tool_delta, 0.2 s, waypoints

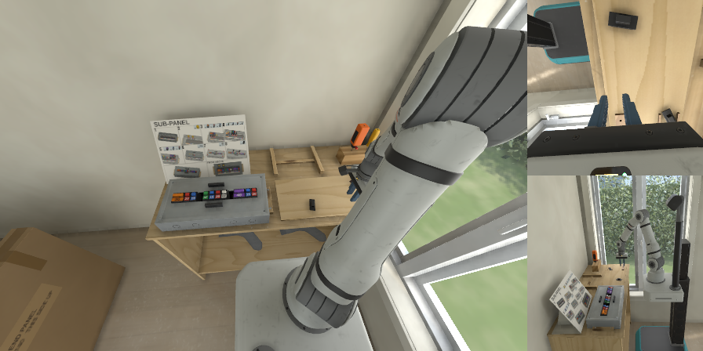R 350 577 396, -1 100 0, -8 0 100, 24. Base. Head -5 49. Camera 694, 0 76 66, 100 0 0

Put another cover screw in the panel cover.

R432504501500499500500 B500500500
